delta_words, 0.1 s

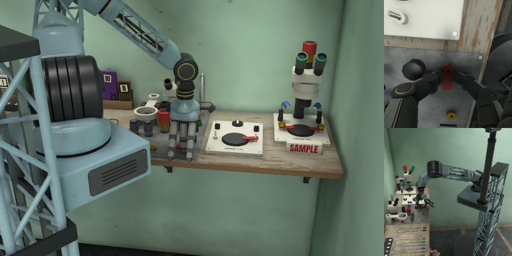R -26 693 1341, 0 100 0, -14 0 -99, 14, tips 0 -20 177, 30 125 157, 0 18 179, -30 125 156. Base. Camera 717, 0 43 90, 100 1 0

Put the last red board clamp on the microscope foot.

R down 1 close 14t500504498i500497503m500492496r500496503 B500500500
